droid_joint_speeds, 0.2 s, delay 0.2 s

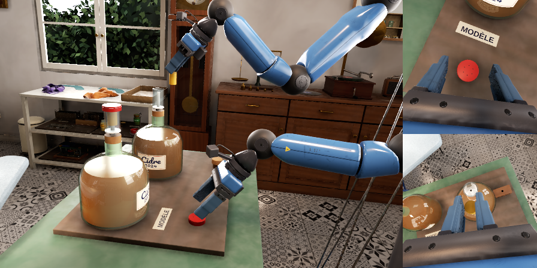R joints -17 38 95 -17 -96 -160, 709 -96 381, 63 -11 -77, -18 -98 0, 22. L joints -11 0 91 -16 -54 -154, 573 174 67, 64 11 -76, 17 -99 0, 71. Torso joints 785. Base. Camera 517 861 483, 9 -95 -31, -99 -11 5

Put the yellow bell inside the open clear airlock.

[0.06, 0.13, -0.31, 0.03, 0.19, 0.01, 0.80, 0.00, -0.02, 0.03, 0.00, -0.01, 0.00, 0.24, 0.000, 0.000, 0.000, 0.00]
